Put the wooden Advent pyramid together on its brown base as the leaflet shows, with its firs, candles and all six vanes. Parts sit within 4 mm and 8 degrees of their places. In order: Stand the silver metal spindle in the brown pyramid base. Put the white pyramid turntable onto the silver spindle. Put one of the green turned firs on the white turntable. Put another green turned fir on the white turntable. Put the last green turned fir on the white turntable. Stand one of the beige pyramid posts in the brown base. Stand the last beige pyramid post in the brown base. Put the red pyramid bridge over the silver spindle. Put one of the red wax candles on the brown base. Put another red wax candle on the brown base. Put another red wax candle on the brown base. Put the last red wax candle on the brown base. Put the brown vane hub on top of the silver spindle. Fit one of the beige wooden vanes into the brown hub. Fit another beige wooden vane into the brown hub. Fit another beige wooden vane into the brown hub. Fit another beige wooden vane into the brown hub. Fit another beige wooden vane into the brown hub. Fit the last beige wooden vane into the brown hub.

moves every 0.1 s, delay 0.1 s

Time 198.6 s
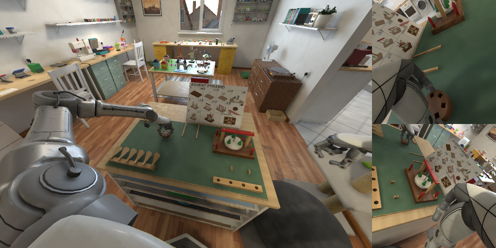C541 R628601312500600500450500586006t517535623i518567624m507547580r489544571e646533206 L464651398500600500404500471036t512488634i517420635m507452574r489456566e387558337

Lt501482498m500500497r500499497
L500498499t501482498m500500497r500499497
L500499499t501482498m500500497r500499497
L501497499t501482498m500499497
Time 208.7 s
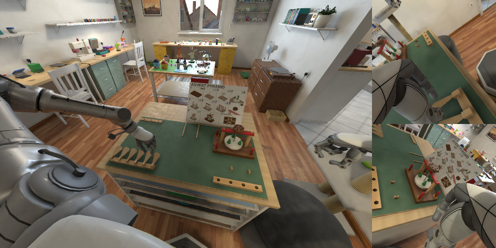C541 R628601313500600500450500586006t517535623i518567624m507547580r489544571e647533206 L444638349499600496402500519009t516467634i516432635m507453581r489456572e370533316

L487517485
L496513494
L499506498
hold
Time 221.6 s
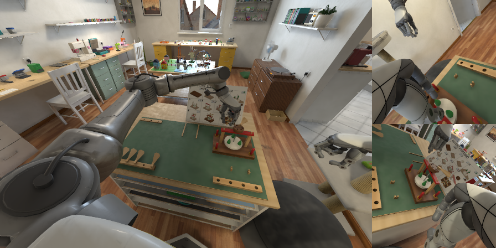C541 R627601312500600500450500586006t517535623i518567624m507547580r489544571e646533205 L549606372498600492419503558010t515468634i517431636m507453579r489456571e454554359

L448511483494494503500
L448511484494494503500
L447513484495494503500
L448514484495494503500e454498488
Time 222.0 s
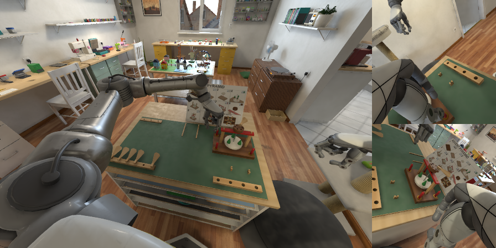C541 R627601312500600500450500586006t517535623i518567624m507547580r489544571e646533205 L527610365496599486413503550010t515468634i516431636m507453580r489456571e430554358

L449515483494493503500
L450515483495494503500
L449516484495494503500
L449517484495494502500
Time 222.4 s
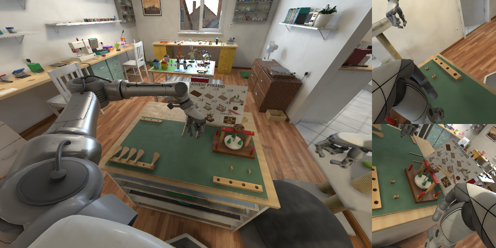C541 R628600312500600500450500586006t517535623i518567624m507547580r489544571e646533205 L506616358493598479409503541010t515468634i516431636m507453580r489456571e410552351

L450518484495494503500
L451518484495494503500
L452519484495494503500e471491479
L452520484495494503500
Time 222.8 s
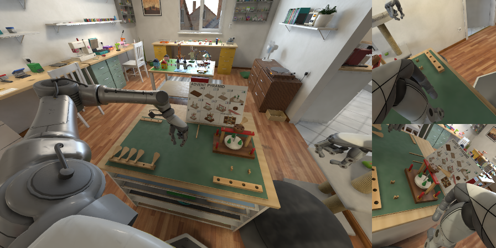C541 R628600312500600500450500586006t517535623i518567624m507547580r489544571e646533206 L484624352493596472405502532010t515468634i516431636m507453580r489456571e393550342

L452520485496494503500
L452523484496494503500
L454523485496494503500
L457525486497495502500
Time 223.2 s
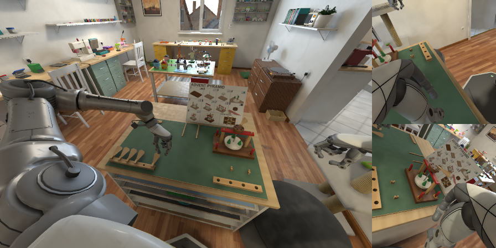C541 R628601312500600500450500586006t517535623i518567624m507547580r489544571e646534206 L464635345492593465403500523010t515468634i516431636m507453580r489456571e381547332

L464524488498497502500
L478521492
L492516497
L499508499
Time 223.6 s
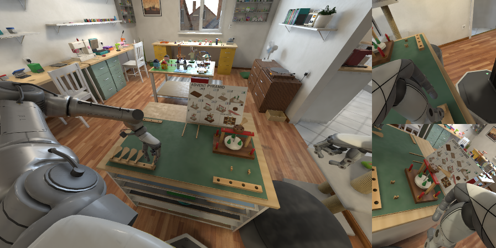C541 R628601313500600500450500586006t517535623i518567624m507547580r489544571e647534206 L451644341491592462402499519010t515468634i516431636m507453580r489456571e376546326

L500501499500500500500
L500499499
L500499499
hold
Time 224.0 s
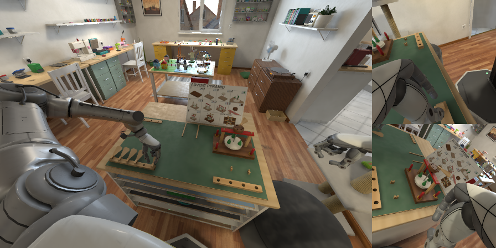C541 R628601312500600500450500586006t517535623i518567624m507547580r489544571e647533206 L451646341491592462402499519010t515468634i516431636m507453580r489456571e376547326

hold
L502499499
L503499499
hold
hold
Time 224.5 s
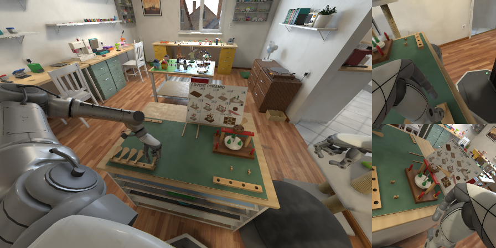C541 R628601312500600500450500586006t517535623i518567624m507547580r489544571e647534206 L452646341491592462402499519010t515468634i516431636m507453580r489456571e376548327

hold
L499505501498499501500
L499511501497499501500
L500513501
L500512500
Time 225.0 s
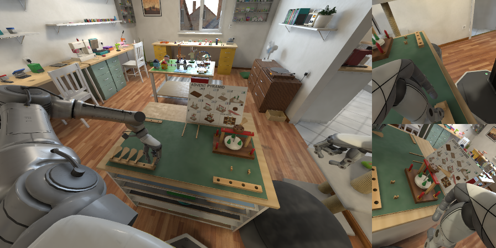C541 R628601313500600500450500586006t517535623i518567624m507547580r489544571e647534206 L452648342491591460402498519010t515468634i516431636m507453580r489456571e377550328

L500507499
hold
hold
L500499499500499500500t500498500i500502500
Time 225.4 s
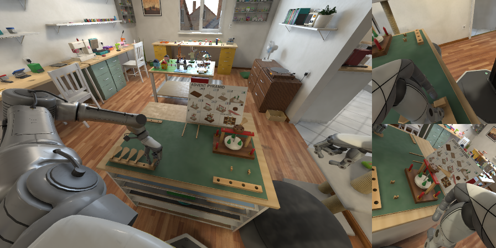C541 R628601312500600500450500586006t517535623i518567624m507547580r489544571e647533206 L452651342491591460402498519010t515468634i516431636m507453580r489456571e378553329

Lt501495500i501505500
Lt501495500i501505500
Lt501495500i501506500
Lt501495500i500505500
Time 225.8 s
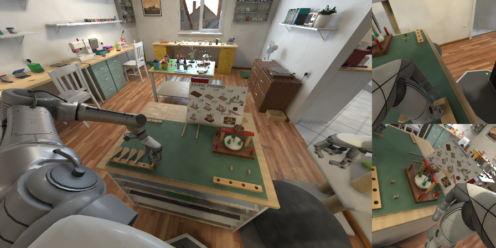C541 R628601312500600500450500586006t517535623i518567624m507547580r489544571e647533206 L452651342491591459402498518003t516464635i517436636m507453580r489456571e378553329

Lt500501500i500505500
Lt500497499i500503499
Lt501491497i501508497m500500498r500500498
Lt502484495i502512495m500500496r500500497
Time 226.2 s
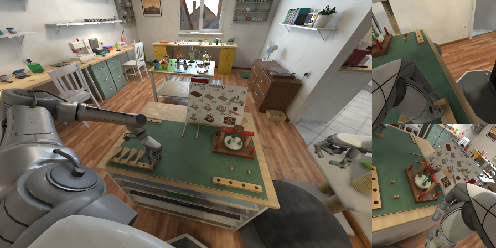C541 R628601312500600500450500586006t517535623i518567624m507547580r489544571e647533206 L452651342491591459402498518002t516464635i517439636m507453580r489456571e378553329

Lt501484495i502513495r500500497
L499498499t501484495i502514495m500500497r500500497
L500492499t501485495m500500497r500500497
L500486500t501485495m500500497r500500497e501490500
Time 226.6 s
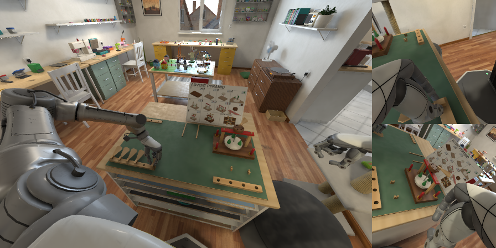C541 R628601312500600500450500586006t517535623i518567624m507547580r489544571e647533206 L452651342491591459402498518000t516462634i517439635m507453576r489456567e378552328

L500482500t501485495m500500497r500499497
L500482499t501485495m500500497r500499497
L500489499t501486495m500500497r500499497
Lt501486495m500500497r500499497
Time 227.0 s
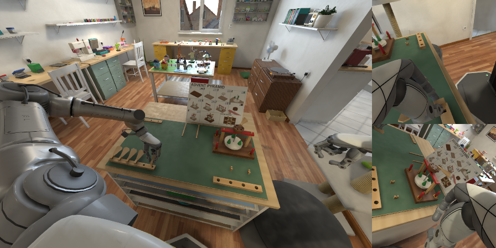C541 R628601312500600500450500586006t517535623i518567624m507547580r489544571e646533206 L452644342491591460402498518000t517462634i517439636m507453572r489455563e377547328

Lt501486495m500500497
Lt501486495m500499497r500499498
L500498499t501486496r500499499
L504493500500500501500t501486496
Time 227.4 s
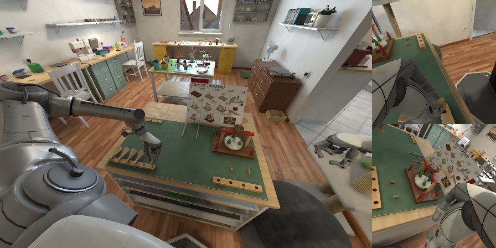C541 R628601312500600500450500586006t517535623i518567624m507547580r489544571e647533206 L452644342491591459402498518000t517462634i517439636m507452568r489454560e377547327

L509487502500500502500t501486496
L522480506500499505500t501485495
L535475510500497508500t501485495
L543473513500496512500t501485495
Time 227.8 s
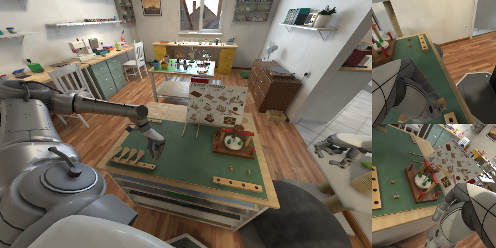C541 R628601313500600500450500586006t517535623i518567624m507547580r489544571e647533206 L459638344487590459402493517000t517462634i517439636m507452568r489454560e379546329

L547473514501495514500t500485495
L548474514503492514500t500486495
L548475513505489514500t500486495e536497527
L547476513506487513500t500486495
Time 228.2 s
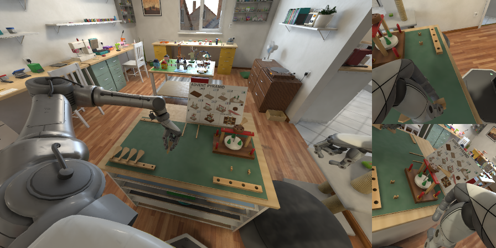C541 R628601312500600500450500586006t517535623i518567624m507547580r489544571e646533206 L478627350473587459404473507000t517462634i517439636m507452568r489454560e390548340

L548477513507485511500t500486495
L548478514509483509500t500486495
L547479514510481507500t500486495
L547479514511479504500t500486495
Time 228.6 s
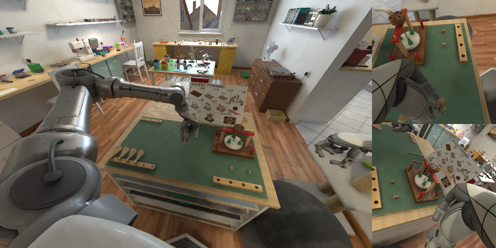C541 R628600312500600500450500586006t517535623i518567624m507547580r489544571e646533206 L498616356467586461411458481000t517462634i517439636m507452568r489454560e406545349

L547480514512477502500t500486495
L547482514512476499500t500486496
L547482514512475497500t500486496
L545484513511474494500t500486496
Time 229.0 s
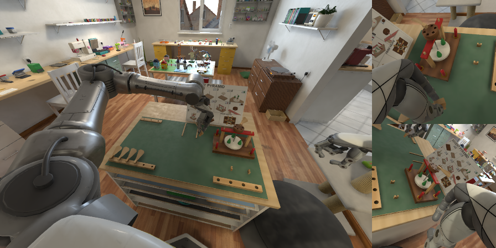C541 R627600312500600500450500586006t517535623i518567624m507547580r489544571e646533206 L519608363478591466425462446000t517462634i517439636m507452568r489454560e421543355

L544485513511473490500t500485495
L543487513510473488500t500485495
L542490513509473486500t500486495
L540494513507474485500t500486495e528517505
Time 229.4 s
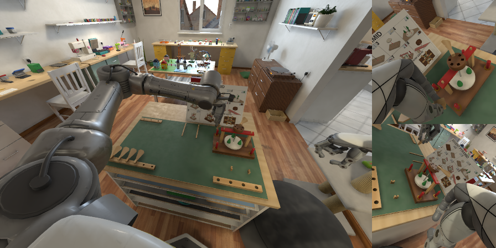C541 R627600312500600500450500586006t517535623i518567624m507547580r489544571e646533206 L540602369502597476448480417000t517462634i517439636m507452568r489454560e433544358

Re500499504 L539497512506475484500t500486495i503515494e529520503
L539503512505479485500t500486495e534523502
L537511511504484488500t500486495
L524514508502490493500t500485496i502514495
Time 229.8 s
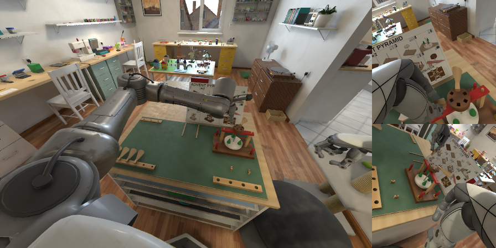C541 R627601312500600500450500586006t517535623i518567624m507547580r489544571e646533206 L559602375528595488476495403000t516462634i518440635m507452568r489454560e446552359

L508515503t500485496
L499511501t500485495
Lt500485495
L498501499t500486495
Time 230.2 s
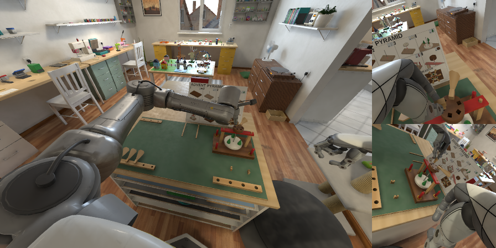C541 R627601312500600500450500586006t517535623i518567624m507547580r489544571e646533206 L564607377533594491482497402000t517462634i518439636m507452568r489454560e452558359

Lt500486495i502515494
Lt500486495
Lt499486495
Lt499486495
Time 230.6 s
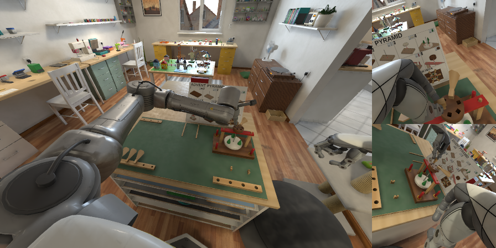C541 R627601312500600500450500586006t517535623i518567624m507547580r489544571e646533206 L564607376533594491482497402000t516462634i518439635m507452568r489454560e452559359

L498499500t499485496
L498499500t499485496i502514495
L497499500t500485495
L497499500t500485495
Lt500485495
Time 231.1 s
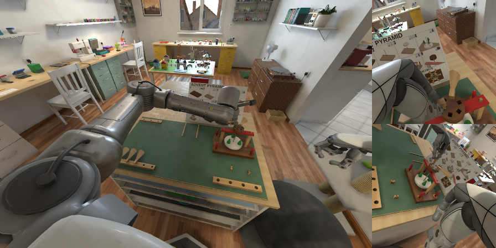C541 R627601312500600500450500586006t517535623i518567624m507547580r489544571e646533206 L563607377533594491482497402000t516462635i517439636m507452568r489454560e452559359

Lt500486495
Lt500486495
L498500500t500486495
L498502501500499500500t499486495
L498504502t499485495
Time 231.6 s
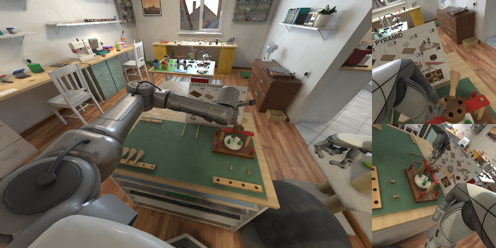C541 R627601312500600500450500586006t517535623i518567624m507547580r489544571e646533206 L563608377533594491482497402000t516462634i517439636m507452568r489454560e452559359

L499503501t499485495
L499502500t499485495
L498502499t499486495
L498503499t499486495
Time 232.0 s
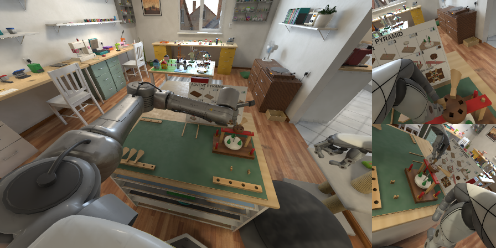C541 R627601312500600500450500586006t517535623i518567624m507547580r489544571e646533206 L563609377533594491483497402000t516462634i517439636m507452568r489454560e452560359

Lt499485495
L499501500t499485495
Lt499485495
L498500499t499486495
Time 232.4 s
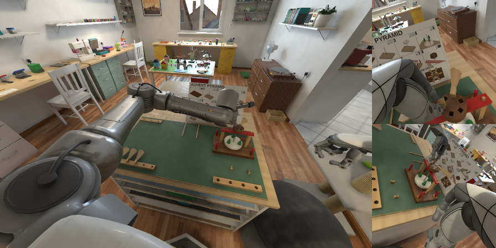C541 R627601312500600500450500586006t517535623i518567624m507547580r489544571e646533206 L563610377533594491483497402000t516462634i517439636m507452568r489454560e452561359

L498499499t499486495
Lt499485495
Lt499485495
L499502499t499485495
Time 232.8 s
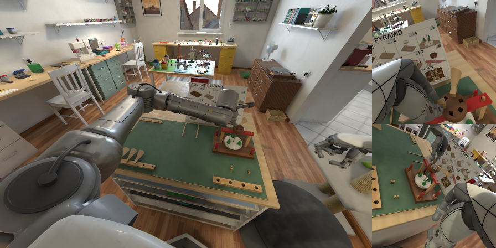C541 R627601312500600500450500586006t517535623i518567624m507547580r489544571e646533206 L563610377533594491483497402000t516462634i517439636m507452568r489454560e452561359

L498507499500499501500t499486495
L498507499t499486495
Lt499486495
Lt499486495
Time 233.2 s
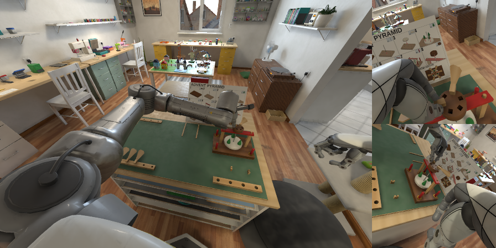C541 R627601312500600500450500586006t517535623i518567624m507547580r489544571e646533206 L563613377532594492484497401000t516462634i517439636m507452568r489454560e452562359

Lt499486495
Lt499486495
Lt499486496
Lt499486496
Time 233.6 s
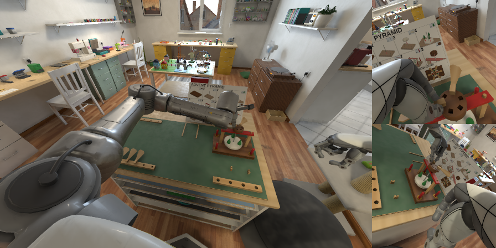C541 R627601312500600500450500586006t517535623i518567624m507547580r489544571e646533206 L563613377532594492484497401000t516462634i517439636m507452568r489454560e452562359

L499499499t499486496i503515494
Lt499485495
Lt498485495
Lt499485495i502514494
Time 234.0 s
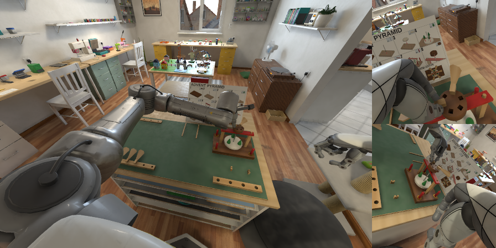C541 R627601312500600500450500586006t517535623i518567624m507547580r489544571e646533206 L563613377532594492484497401001t516462634i518440635m507452568r489454560e452562359

Lt498485496
Lt499490497i501509497
Lt500498499i501502499
Lt500500499i500499500
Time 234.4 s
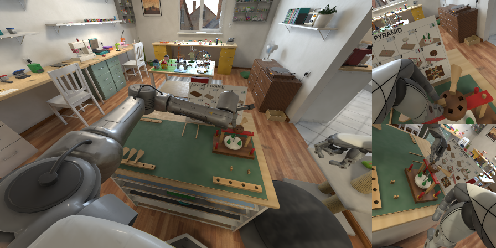C541 R627601312500600500450500586006t517535623i518567624m507547580r489544571e646533206 L563613377532594492484497401001t516463635i518439635m507452568r489454560e452562359

Lt500501500
Li500499500
Lt500501500
Lt500503500i500497500
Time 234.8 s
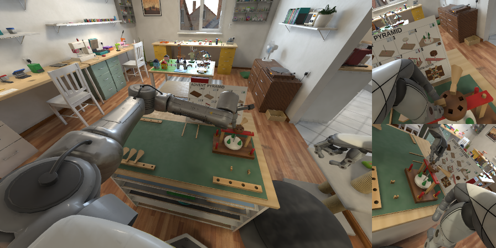C541 R627601312500600500450500586006t517535623i518567624m507547580r489544571e646533206 L563613377532594492484497401004t516465634i518437635m507452568r489454560e452562359

Lt500504500i499494500m500501505r500502504
Li498495500r500501506
Lt500501500m500501508r500501506
L499497500i499499500r500501506
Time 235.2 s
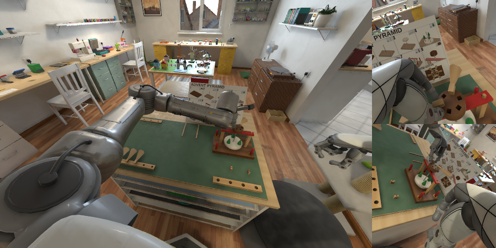C541 R627601312500600500450500586006t517535623i518567624m507547580r489544571e646533206 L563613377532594492484497401010t515468634i517432635m507453572r489455565e452562359

L499490500m499500505r500501505
L494483501r500501504
L480480506498498501500m500500502e487483502
L465481510497495503500m500500502
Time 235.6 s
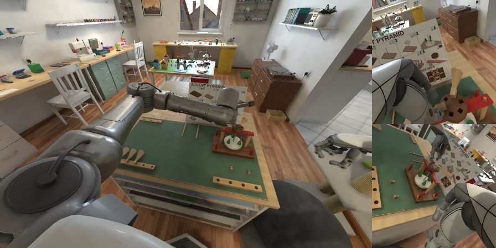C541 R627601312500600500450500586006t517535623i518567624m507547580r489544571e646533206 L561608378532594492484497401010t515468634i517431635m507453578r489456571e451560359

L453488510495491505500m500500502
L447495506494488507500
Re500501504 L445501502493486508500e471488498
L446504499492486508500e473487497
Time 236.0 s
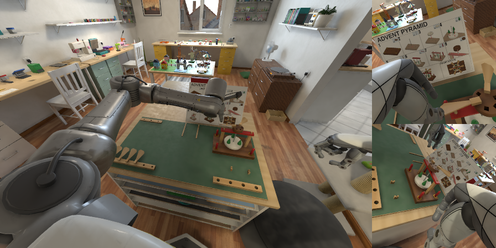C541 R627601312500600500450500586006t517535623i518567624m507547580r489544571e646533206 L542604381526596489499489401009t515468634i517431635m507453580r489457571e440554359

L445506498491485509500
L445507496491485510500
L445509495492485510500
L446510494492485510500
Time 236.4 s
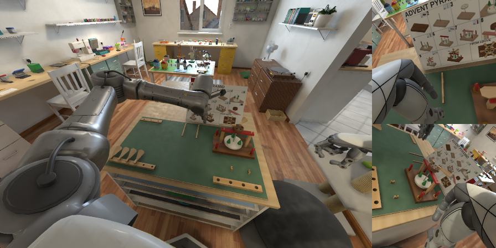C541 R627600312500600500450500586006t517535623i518567624m507547580r489544571e646532206 L519607380518597482522479405009t515468634i517431635m507453580r489457571e427549357

L446511493492485511500
L447512492492485511500e480493493
L447513491492485511500
L448513490492485511500
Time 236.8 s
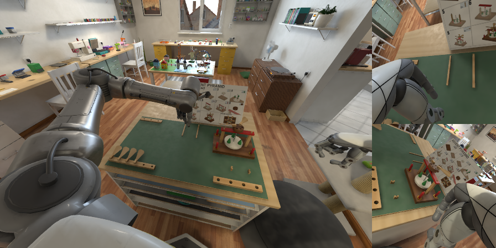C541 R627599312500600500450500586006t517535623i518567624m507547580r489544571e646532206 L496611378509596475546474415009t515468634i517431635m507453580r489457571e416545354

L448514490493485511500
L448515489493485511500
L448516488493485511500
L448516488493485511500
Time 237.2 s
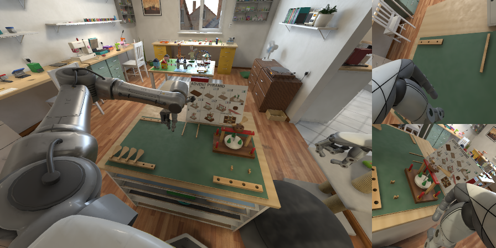C541 R628599312500600500450500586006t517535623i518567624m507547580r489544571e646532206 L474617373501594467567474431009t515468634i517431635m507453580r489457571e406544350

L449517487493486512500
L449517485493486512500
L450518484493486512500e486501492
L450519484493486512500e489500493
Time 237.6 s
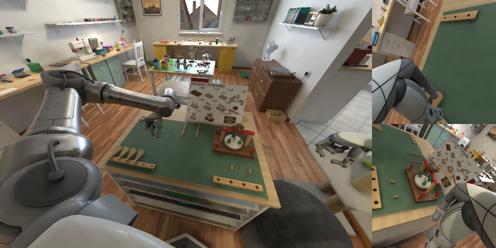C541 R628599312500600500450500586006t517535623i518567624m507547580r489544571e646532206 L452624368495590457584481449009t515468634i517431635m507453580r489457571e398545345

L451520483493486512500e489504493
L453520481494487512500e488508492
L454520479494487512500e490509493
L456522477494488511500e490509493
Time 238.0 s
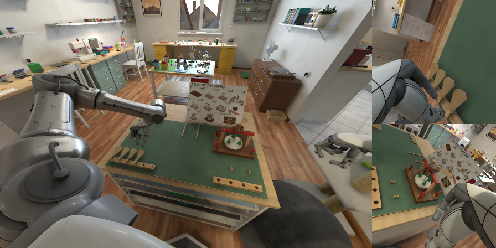C541 R628600312500600500450500586006t517535623i518567624m507547580r489544571e646532206 L431633360490584447595492469009t515468634i517431635m507453580r489457571e392546341

L461522474496491508500e491507493
Re501504503 L468522475498494506500
L482519483
L494514493499500501500
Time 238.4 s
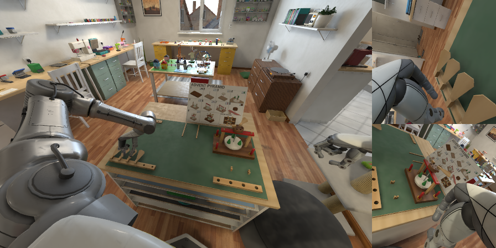C541 R628601312500600500450500586006t517535623i518567624m507547580r489544571e647533206 L416644350487580441598501481009t515468634i517431635m507453580r489456571e387550337

L500507498
hold
hold
hold
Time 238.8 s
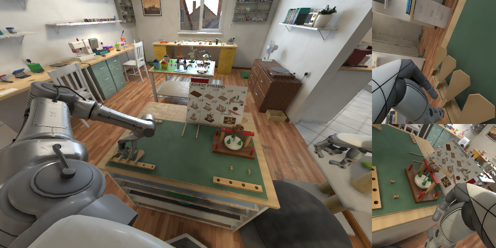C541 R628601312500600500450500586006t517535623i518567624m507547580r489544571e646533206 L415646349487579440598502481009t515468634i517431635m507453580r489457571e387552337

hold
hold
hold
L501500499
hold
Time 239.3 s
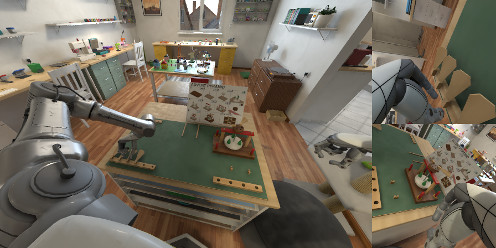C541 R628601312500600500450500586006t517535623i518567624m507547580r489544571e646533206 L415646349487579441598502480009t515468634i517431635m507453580r489456571e387552338

L500499499
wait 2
L499502500
L497506501
L497510501
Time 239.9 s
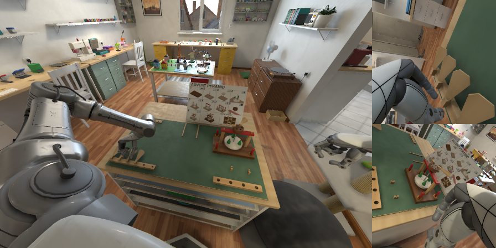C541 R628601312500600500450500586006t517535623i518567624m507547580r489544571e646533206 L415647349487579441598502481009t515468634i517431635m507453580r489457571e387552338

L499513500
L500510499501500500500
L500504499
Lt500499500
